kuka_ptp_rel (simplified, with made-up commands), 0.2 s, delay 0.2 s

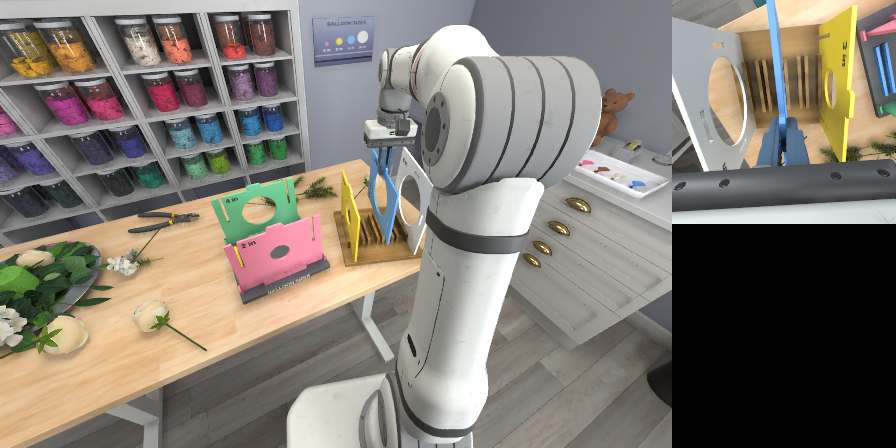R joints 9 12 89 0 79 -8, 548 -76 238, 0 0 -100, 1 100 0, 5. Torso joints 466. Camera 5 137 580, 72 -12 -69, -16 -99 0

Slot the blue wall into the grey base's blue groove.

PTP_REL {A1 -0.38, A2 0.72, A3 -7.67, A4 -0.01, A5 6.89, A6 0.14}
GRIP(0.0)
